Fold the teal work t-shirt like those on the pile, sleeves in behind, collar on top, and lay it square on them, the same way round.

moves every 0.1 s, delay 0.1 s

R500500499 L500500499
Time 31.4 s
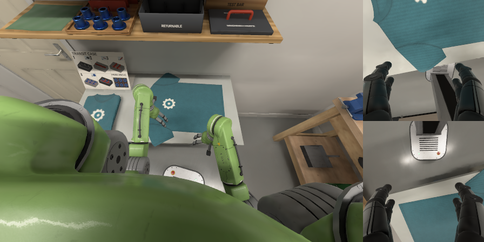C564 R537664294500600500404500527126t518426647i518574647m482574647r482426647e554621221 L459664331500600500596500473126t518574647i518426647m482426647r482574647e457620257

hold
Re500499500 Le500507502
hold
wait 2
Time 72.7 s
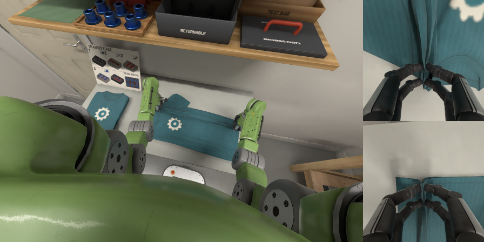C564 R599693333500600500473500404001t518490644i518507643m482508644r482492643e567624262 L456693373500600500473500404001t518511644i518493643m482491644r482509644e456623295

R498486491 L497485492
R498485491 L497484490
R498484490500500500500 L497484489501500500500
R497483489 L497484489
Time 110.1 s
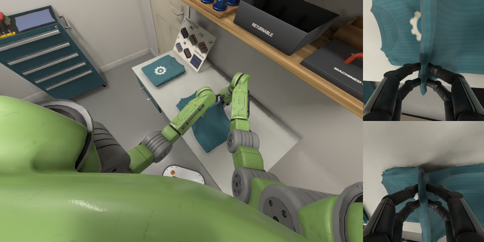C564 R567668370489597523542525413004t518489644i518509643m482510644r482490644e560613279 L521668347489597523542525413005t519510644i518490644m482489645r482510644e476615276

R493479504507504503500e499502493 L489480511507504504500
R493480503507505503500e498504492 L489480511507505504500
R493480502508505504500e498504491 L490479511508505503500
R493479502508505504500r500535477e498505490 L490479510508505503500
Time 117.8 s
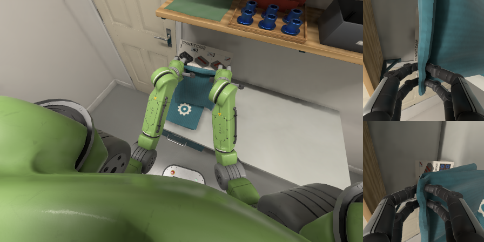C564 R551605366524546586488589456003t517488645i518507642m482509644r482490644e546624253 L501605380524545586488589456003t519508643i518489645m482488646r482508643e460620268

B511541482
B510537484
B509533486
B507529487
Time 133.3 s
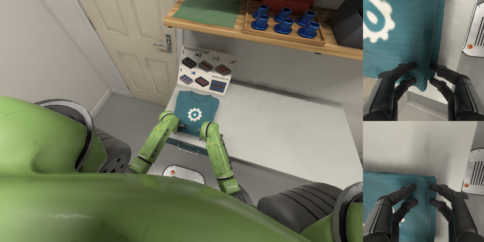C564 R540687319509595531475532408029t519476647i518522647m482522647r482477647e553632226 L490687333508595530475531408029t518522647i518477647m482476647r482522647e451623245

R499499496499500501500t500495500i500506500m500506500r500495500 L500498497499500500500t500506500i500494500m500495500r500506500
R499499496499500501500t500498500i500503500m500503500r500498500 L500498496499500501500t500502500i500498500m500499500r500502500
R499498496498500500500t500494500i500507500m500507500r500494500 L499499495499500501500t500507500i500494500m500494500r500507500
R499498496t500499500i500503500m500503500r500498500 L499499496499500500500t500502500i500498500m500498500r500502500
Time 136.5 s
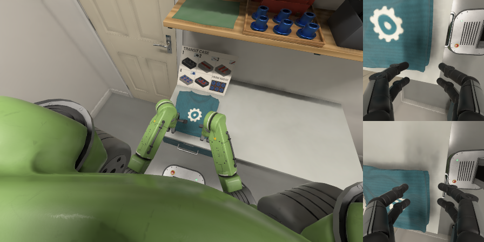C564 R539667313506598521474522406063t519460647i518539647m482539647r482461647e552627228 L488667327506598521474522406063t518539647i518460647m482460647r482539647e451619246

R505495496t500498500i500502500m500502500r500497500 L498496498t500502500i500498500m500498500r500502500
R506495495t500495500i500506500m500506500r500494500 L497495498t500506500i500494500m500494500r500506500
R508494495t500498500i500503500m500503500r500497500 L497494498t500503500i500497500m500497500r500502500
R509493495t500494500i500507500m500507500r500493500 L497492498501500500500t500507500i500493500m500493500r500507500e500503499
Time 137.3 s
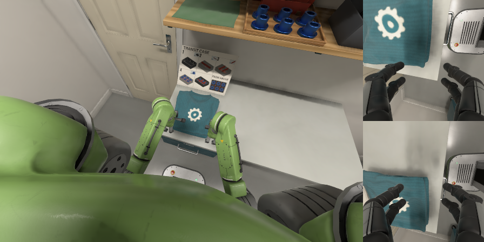C564 R546660309506597522474523406084t519450647i518550647m482550647r482450647e553625223 L485661326506597522474523406084t518550647i518450647m482450647r482550647e451618244

R513491492500500500500t500498500i500502500m500502500r500498500 L496490498t500502499i500497499m500497499r500502499e500502499
R512490493t500494500i500506500m500506500r500493500 L495490498501500500500t500506499i500493499m500493499r500507499
R512490493t500499500i500501500m500501500r500499500 L495490498t500502500i500498500m500498500r500502500
R512490492501500500500t500494500i500506500m500506500r500494500 L495490498t500507500i500493500m500493500r500507500e501501499
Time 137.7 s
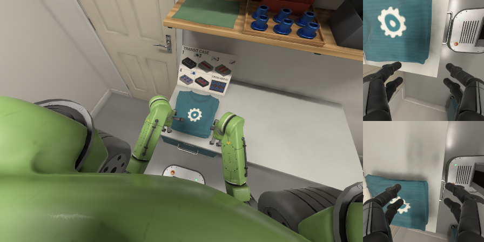C564 R551657306506597522474523406093t519445647i518555647m482555647r482445647e552623220 L483657326506597523474524406095t518555646i518444647m482444647r482555647e451619243

R513491493t500499500i500502500m500502500r500499500 L495491497t500500501i500499500m500499500r500501500e501503500
R512491493t500493500i500507500m500507500r500493500 L496491498t500505500i500495500m500495500r500505500
R511491493500500499500t500498500i500502500m500502500r500498500 L496491498t500501500i500499500m500499500r500501500
R511491494t500493499i500507499m500507499r500493499 L496492498t500507500i500493500m500493500r500507500
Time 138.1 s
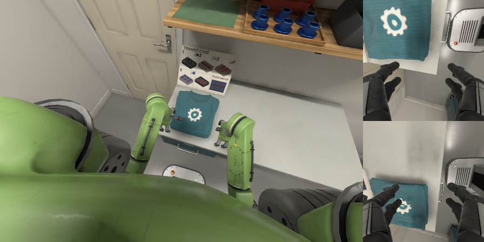C564 R557652303506597523474524406104t519440647i518560647m482560647r482440647e551621217 L482653325506597523474524406103t518560647i518440647m482440647r482559647e451618243

R510492494t500499499i500502499m500502499r500498499 L496492498501500500500t500502500i500498500m500498500r500502500
R509493494t500494500i500507500m500507500r500493500 L496492499t500506500i500494500m500494500r500507500
R508494495t500499500i500501500m500501500r500499500 L496494499t500501500i500499500m500499500r500502500e501500500
R507494496t500494500i500506500m500506500r500494500 L497495499t500506500i500493500m500493500r500507500e501502500
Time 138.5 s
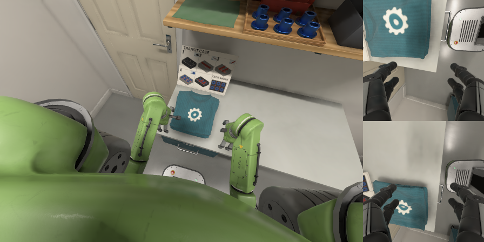C564 R561649301506597523474524406114t519435647i518565647m482565647r482435647e550619216 L480649325506597524474525407114t518565647i518435647m482435647r482565647e452618243

R506495497t500499500i500501500m500501500r500499500 L498495499t500501500i500498500m500498500r500501500
R505497497t500494500i500507500m500507500r500493500 L498496499t500506500i500494500m500494500r500506500
R503498497t500493500i500507500m500507500r500493500 Lt500506500i500494500m500494500r500506500
R501498498501500500500 L499499499
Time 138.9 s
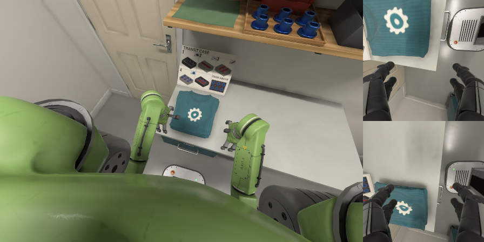C564 R563648300507597523474524406123t519431647i518570647m482570647r482430647e550618216 L479648324506597524474525407124t518570647i518430647m482430647r482570647e452617243

Ri500502500m500502500r500498500
R500500500
hold
hold
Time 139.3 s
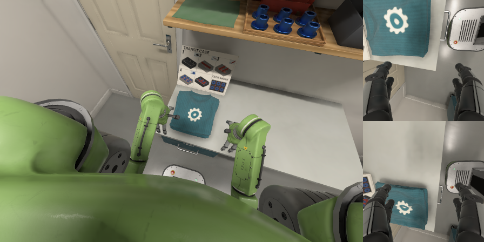C564 R563648300507597524474525407126t519426647i518574646m482574646r482426647e550618215 L479648324506597524474525407126t518574647i518426647m482426647r482574647e452617243

hold
R500500500
hold
R500500500
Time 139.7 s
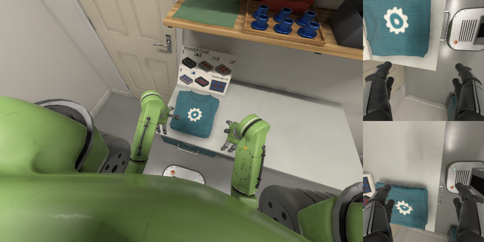C564 R563648300507597524474525407126t519426647i518574646m482574646r482426647e550618215 L479648324506597524474525407126t518574647i518426647m482426647r482574647e452617242

hold
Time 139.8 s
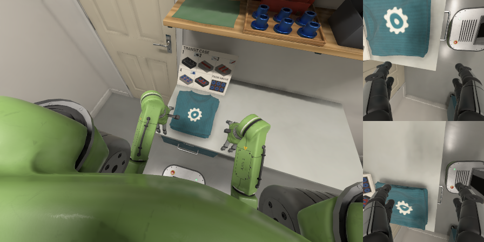C564 R563648300507597524474525407126t519426647i518574646m482574646r482426647e550618215 L479648324506597524474525407126t518574647i518426647m482426647r482574647e452617242

hold
hold
hold
hold
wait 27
done
